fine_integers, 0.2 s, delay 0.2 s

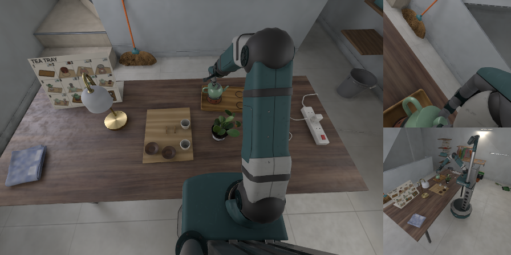R 682 55 180, 2 -10 -99, 98 21 0, 4, tips 15 33 125, 16 59 126, 7 45 63. Base. Head 0 60. Camera 7 173 848, 50 0 -87, 0 -100 0
68171,5464,18032,19286,23788,-1024,415,1519,3261,12450,1584,5877,12569,666,4475,6285,0,0,0,17,10466

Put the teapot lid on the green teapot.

71557,3123,18673,19740,23427,-1031,0,1541,4101,12240,1701,5078,12331,660,4420,6343,11,1,3,25,10464
